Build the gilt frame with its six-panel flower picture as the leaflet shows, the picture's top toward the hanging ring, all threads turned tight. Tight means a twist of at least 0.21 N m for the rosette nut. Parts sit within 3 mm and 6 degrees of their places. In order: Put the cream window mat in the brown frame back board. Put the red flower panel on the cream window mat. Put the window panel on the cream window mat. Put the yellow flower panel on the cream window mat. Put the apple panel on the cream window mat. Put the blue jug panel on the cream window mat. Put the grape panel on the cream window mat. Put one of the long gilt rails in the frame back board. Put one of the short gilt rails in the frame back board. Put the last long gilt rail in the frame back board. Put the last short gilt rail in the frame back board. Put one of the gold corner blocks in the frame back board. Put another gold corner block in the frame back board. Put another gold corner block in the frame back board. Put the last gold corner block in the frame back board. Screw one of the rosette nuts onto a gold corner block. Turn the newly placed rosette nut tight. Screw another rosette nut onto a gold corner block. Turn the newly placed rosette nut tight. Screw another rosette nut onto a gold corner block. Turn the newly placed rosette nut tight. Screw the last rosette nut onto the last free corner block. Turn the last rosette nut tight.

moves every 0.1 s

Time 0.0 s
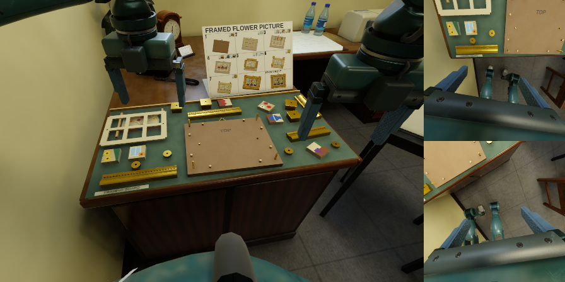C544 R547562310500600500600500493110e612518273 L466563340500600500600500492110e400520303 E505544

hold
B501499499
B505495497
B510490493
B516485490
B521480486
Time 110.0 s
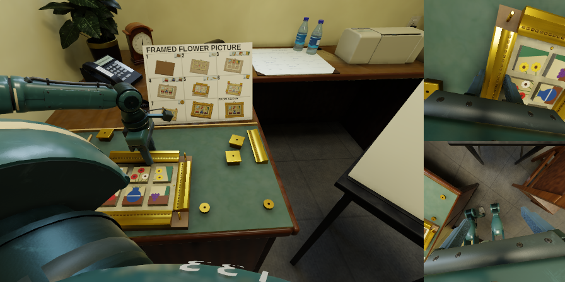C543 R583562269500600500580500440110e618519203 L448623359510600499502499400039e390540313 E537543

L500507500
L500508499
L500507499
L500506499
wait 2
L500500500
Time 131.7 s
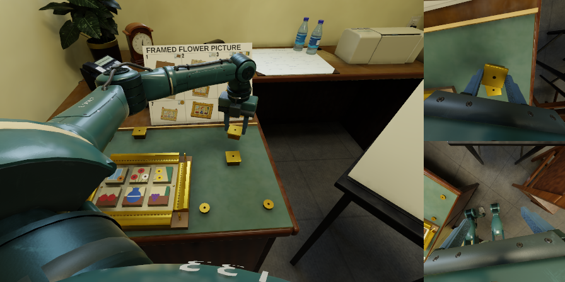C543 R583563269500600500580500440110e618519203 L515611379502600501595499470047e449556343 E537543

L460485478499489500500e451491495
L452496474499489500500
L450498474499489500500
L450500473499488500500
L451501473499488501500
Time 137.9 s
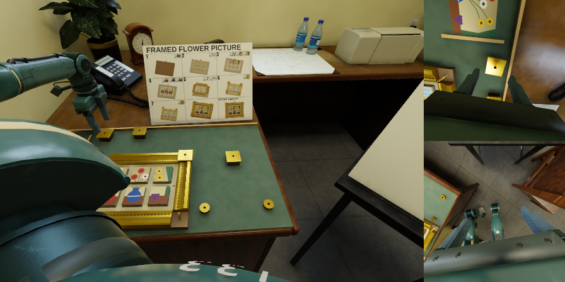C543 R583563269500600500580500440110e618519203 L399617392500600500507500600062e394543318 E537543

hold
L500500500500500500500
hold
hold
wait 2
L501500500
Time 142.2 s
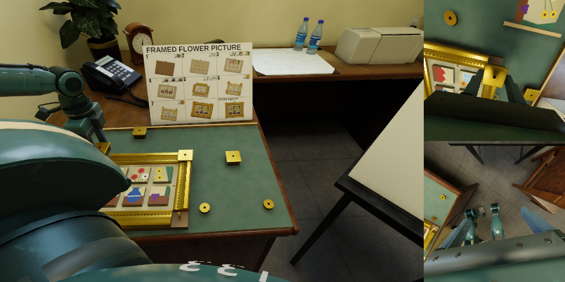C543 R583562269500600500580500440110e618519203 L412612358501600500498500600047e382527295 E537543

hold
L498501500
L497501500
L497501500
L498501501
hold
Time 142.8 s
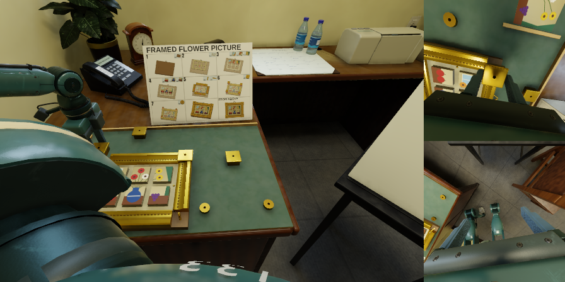C543 R583562269500600500580500440110e618519203 L411613359501600500498500600047e382527295 E537543

hold
hold
L500500499499500501500
hold
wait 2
L500501500
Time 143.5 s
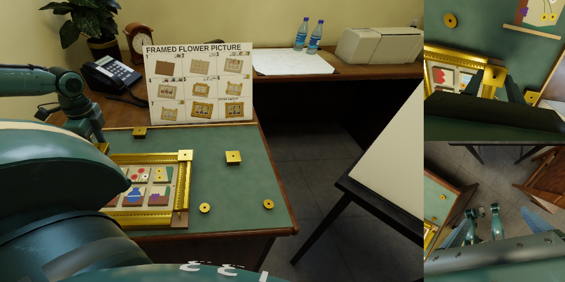C543 R583562269500600500580500440110e618519203 L411613358500600499498501600047e382527296 E537543

L499502500500500499500
L499503500
L499502500
L499504499
L499506499
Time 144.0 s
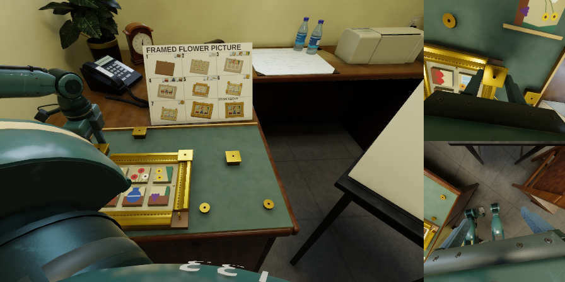C543 R583563269500600500580500440110e618519203 L410614358501600499498501600047e382527296 E537543

L500509500
L500511501
L500513501
L500513500
L500512500
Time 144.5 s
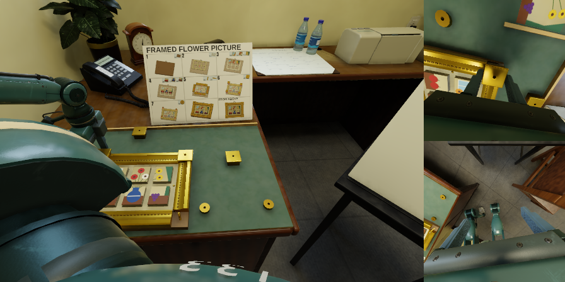C543 R583562269500600500580500440110e618519203 L410620358501600499498501600047e383528298 E537543

L500510500
hold
hold
hold
L500502500500500500510
hold
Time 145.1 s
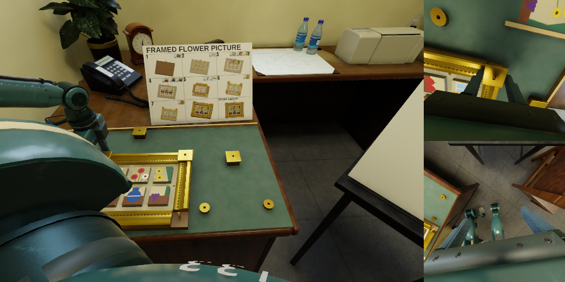C543 R583563269500600500580500440110e618519203 L410622358501600499498501600047e383529299 E537543

hold
hold
hold
hold
L500490499
L501480502500500500505
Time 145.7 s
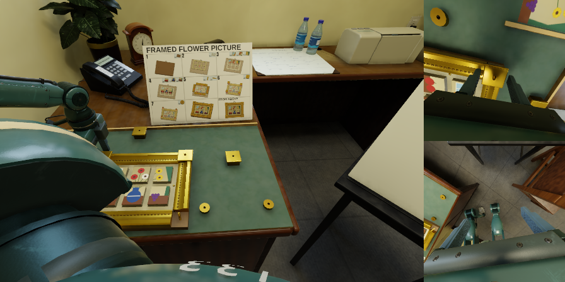C543 R583563269500600500580500440110e618519203 L410622358501600499498501600057e383529299 E537543

L508478516
L517484531500499500500
L523492542500499501500
L524498546
L525500547
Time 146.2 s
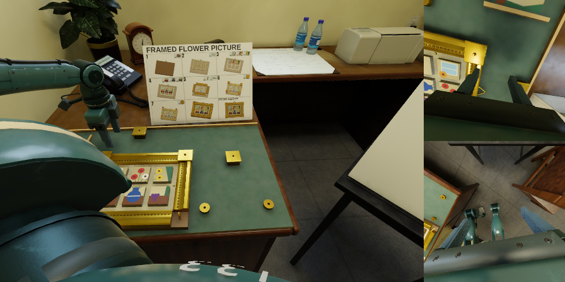C543 R583562269500600500580500440110e618519203 L418614374500600499497501600062e387536309 E537543

L525500546
L523500542501499500500
L519502536
L512506525
L506510514
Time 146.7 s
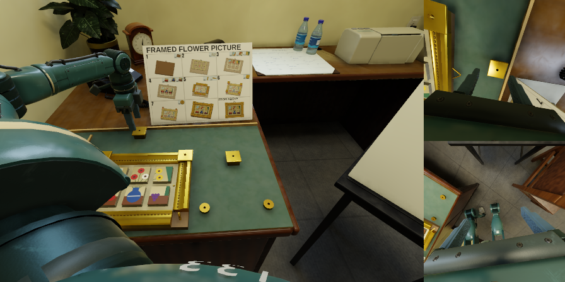C543 R583562269500600500580500440110e618519203 L429615394501600499496501600062e401548325 E537543

L502507505
L501503501
hold
hold
hold
hold
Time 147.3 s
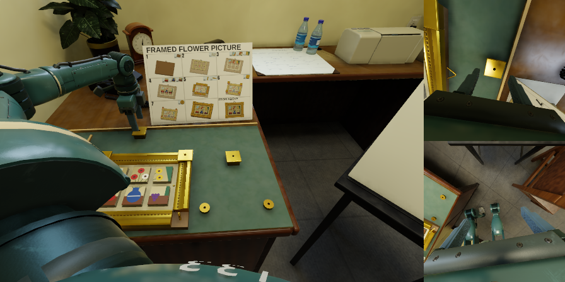C543 R583562269500600500580500440110e618519203 L430617395500600500496500600062e402549326 E537543

L498510500
L497520500
L498523499
L500519500500500499500
L501511500
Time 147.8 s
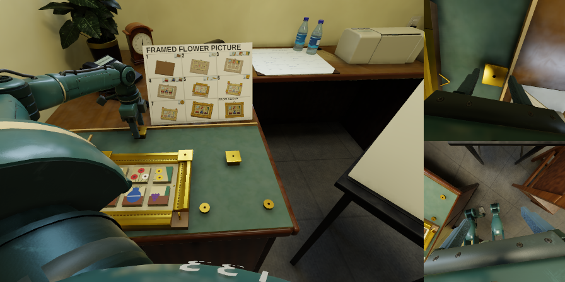C543 R583562269500600500580500440110e618519203 L429626395501600500496500600062e403552326 E537543

hold
hold
L499499500500500500460
L500500500500500500460
L500500500500500500460
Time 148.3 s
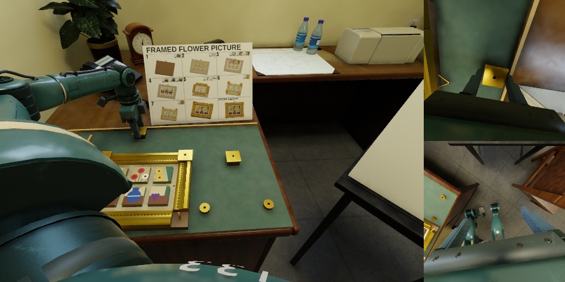C543 R583562269500600500580500440110e618519203 L429626395501600500496500600048e403552326 E537543

L500500500500500500460
L500500500500500500490
L500500500500500500490
L500500500500500500490
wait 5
L500491500
L500482500
L500472500
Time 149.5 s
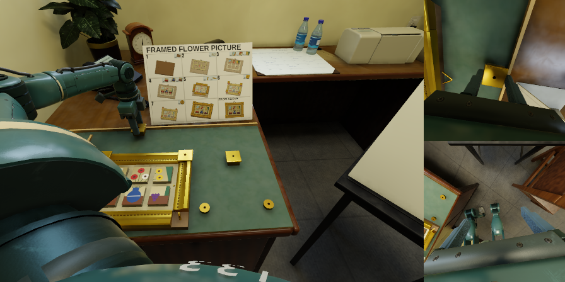C543 R583562269500600500580500440110e618519203 L429621395501600500496500600047e402551326 E537543

L500467500
L500466500
L500470500
L500477500
L500483500
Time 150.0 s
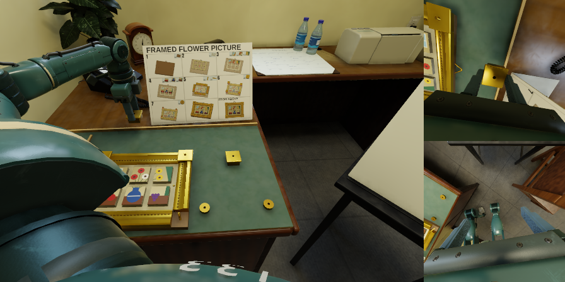C543 R583563269500600500580500440110e618519203 L429606395501600500496500600047e400547325 E537543

L500491500
hold
hold
hold
B495498499
B484494495
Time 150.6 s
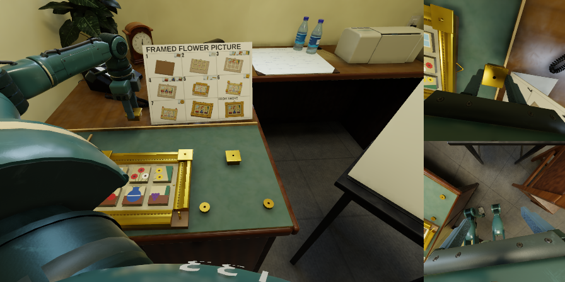C543 R583563269500600499580500440110e618519203 L429605395501600500496500600047e400547325 E537543

B469489489
B458485485
B457484485
B465487488
B481493493
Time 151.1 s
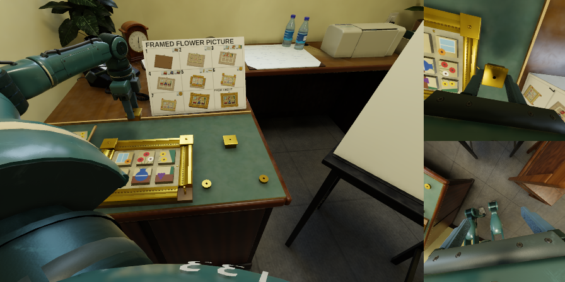C542 R583562269500600500580500440110e618519205 L429605395501600500496500600047e400547326 E537543

hold
hold
hold
hold
hold
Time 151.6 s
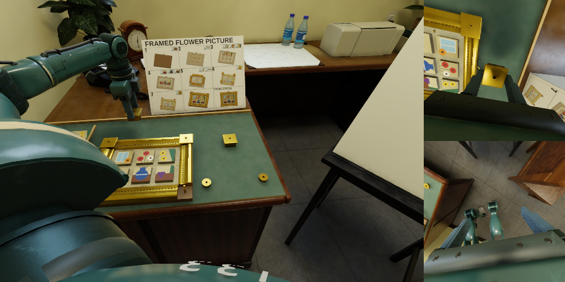C543 R583562269500600500580500440110e618519203 L429605395501600500497500600047e400547325 E537543

hold
L500489499
L499478495
L495478479
L492488461
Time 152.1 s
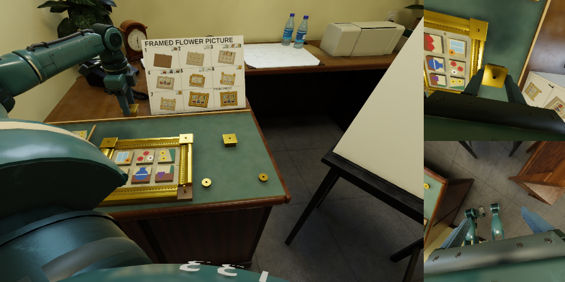C543 R583563269500600500580500440110e618519203 L428598389501600500497500600047e397544322 E537543

L489495449500499500500
L488498445
L488500443499499500500
L488500442e479472453
L489500442499499500500e483475452
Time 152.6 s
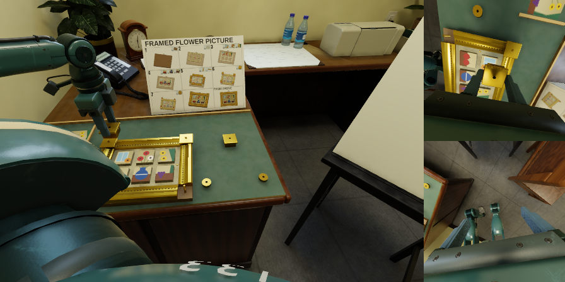C543 R583563269500600500580500440110e618519203 L421597361501600501495499600047e383529300 E537543

L489500443e487477451
L488501443499499499500e491478450
L488502444e494481448
L489507447499499500500e498484453
L490514454e500488460
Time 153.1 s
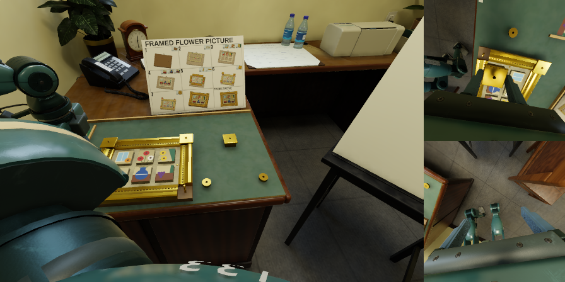C543 R583562269500600500580500440110e618519203 L416599333501600500493500600047e379519274 E537543

L493524468499499500500
L496531481
L498529492
L499521497
L500511500
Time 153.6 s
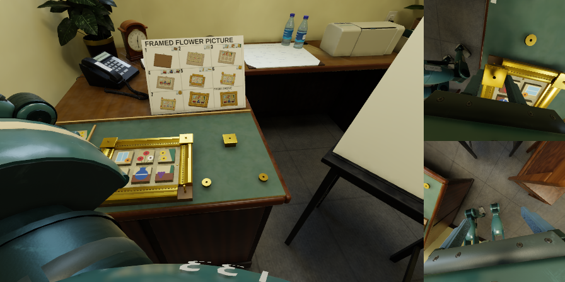C543 R583562269500600500580500440110e618519203 L414612325501600499493501600047e379518271 E537543

hold
hold
hold
L498501499
L497502499
L497502499
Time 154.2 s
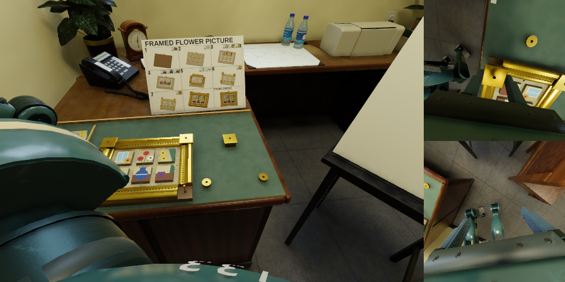C543 R583562269500600500580500440110e618519203 L413613325501600499493501600047e379518271 E537543

L498501499
L499501500
hold
L500500500
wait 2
L499501500
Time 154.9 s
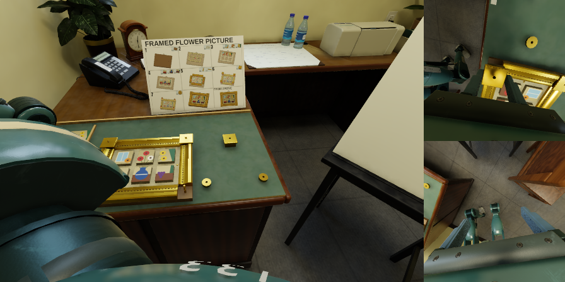C543 R583562269500600500580500440110e618519203 L413613325501600499493501600047e379518271 E537543

L499503499
L499504499
L500506500
L500509500
L500511499
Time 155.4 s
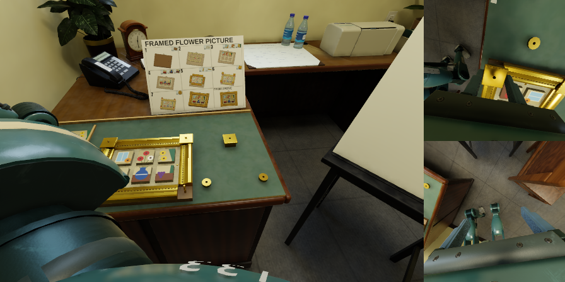C543 R583562269500600500580500440110e618519203 L413617325501600499493501600047e379518272 E537543

L500512499e498506504
L500513500
L500512500
L500510500
hold
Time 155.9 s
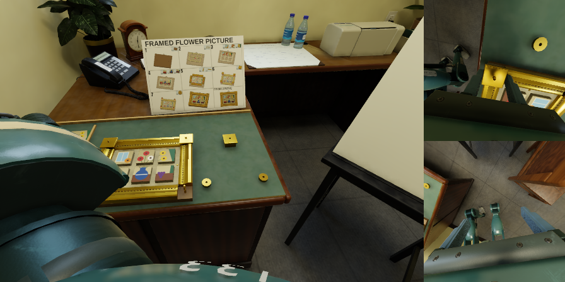C543 R583563269500600500580500440110e618519203 L413622325501600499493501600047e378521275 E537543

L500502500
hold
hold
L500501500500500500510
hold
hold
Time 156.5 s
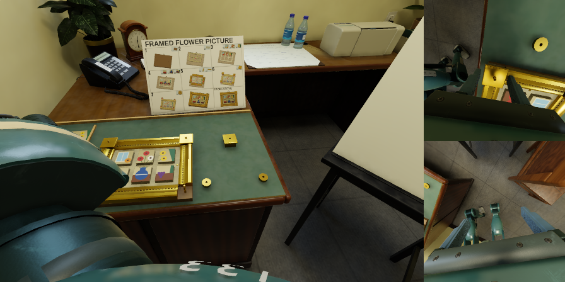C543 R583563269500600500580500440110e618519203 L412623325501600500492500600057e378521275 E537543

hold
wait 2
L500489501
L503479503500501500505
L517479510500508500500
L534486519500515500500
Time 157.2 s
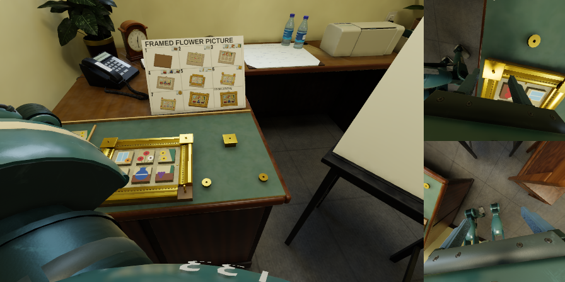C543 R583563269500600500580500440110e618519203 L415616327501600500497500600062e378520275 E537543

L545494527500520500500e502520542
L548499529500521500500e506526550
L549500530500521500500e510527552
L550500530500521500500e516528553
L550500530500522500500
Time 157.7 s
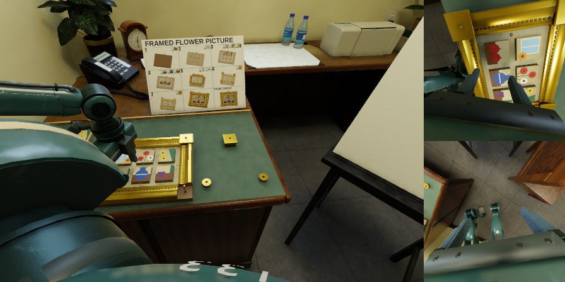C543 R583562269500600500580500440110e618519203 L440614341501600499533500594062e382532299 E537543

L550501530500522500500
L549501530500521500500
L550500530501521500500
L550500530501522500500
L549500529500522500500
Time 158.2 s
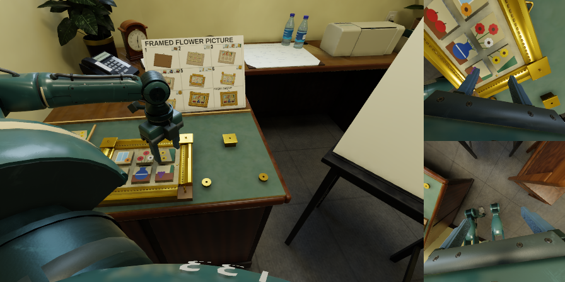C543 R583562269500600500580500440110e618519203 L466614356500600500567500574062e399546323 E537543

L549501529500521500500e543517533
L550500530500521499500e546513530
L550500530500522500500e548513526
L549501529500522500500
L549501529501521500500
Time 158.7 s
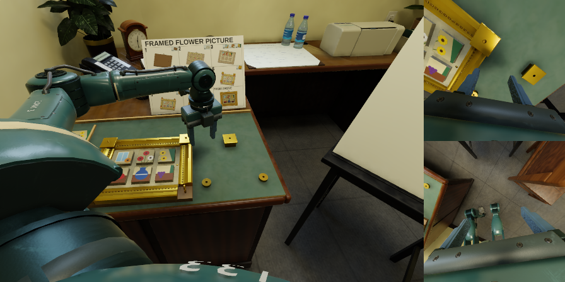C543 R583562269500600500580500440110e618519203 L491615371500600499590501543062e424555338 E537543

L548500529501521500500
L543501526500519500500
L536502522500516500500
L523507515501511499500
L512510508501507499500
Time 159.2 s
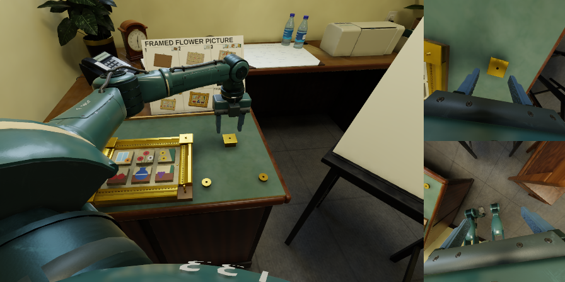C543 R583563269500600500580500440110e617519203 L512615383500600499599500513062e448557343 E537543

L503509503
hold
hold
hold
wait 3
L500500501
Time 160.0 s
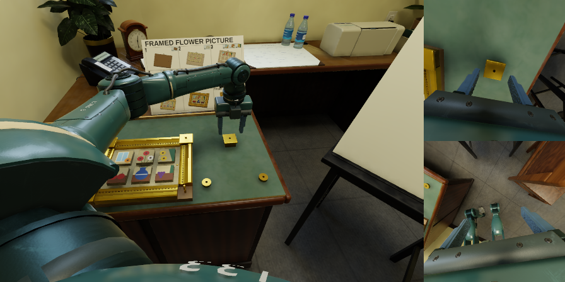C543 R583562269500600500580500440110e618519203 L513617384500600500599500511062e449558343 E537543

hold
L500500500
hold
L500502500
L500510499
L500518498
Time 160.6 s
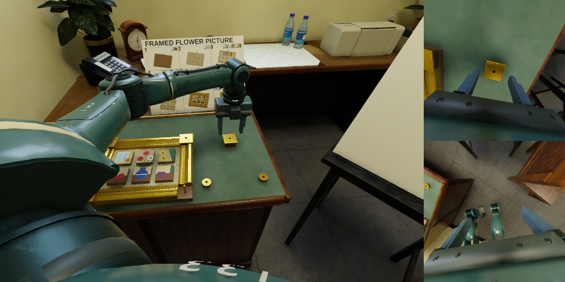C543 R583562269500600500580500440110e618519203 L513619384500600500599500511062e449559343 E537543

L499520499500500499500
L500517500
L500510500
Le501498501
hold
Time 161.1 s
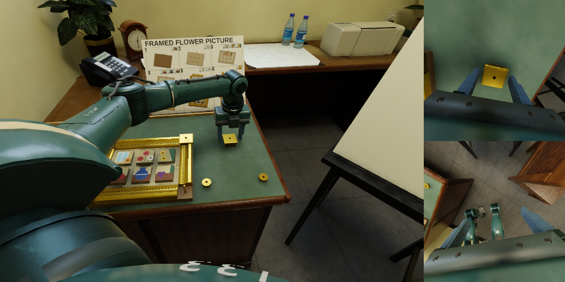C543 R583562269500600500580500440110e618519203 L513626383501600500599499511062e449561342 E537543

hold
hold
L500500500500500500460
L500500500500500500460
L500500500500500500460
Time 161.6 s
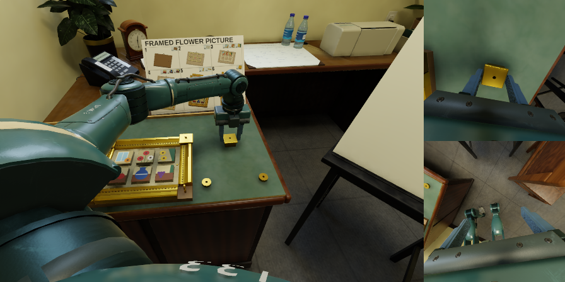C543 R583562269500600500580500440110e618519203 L513626383501600500599499511047e449561342 E537543

L500500500500500500460
L500500500500500500490
L500500500500500500490
L500500500500500500490
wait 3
L500490500
L500478499
L498466497
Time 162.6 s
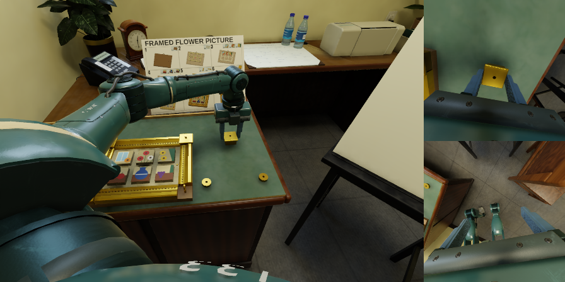C543 R583562269500600500580500440110e618519203 L513621383501600500599499511047e449559343 E537543

L494463491500501500500
L486471479
L478483467
L473493459e460494493
L472498456499501500500
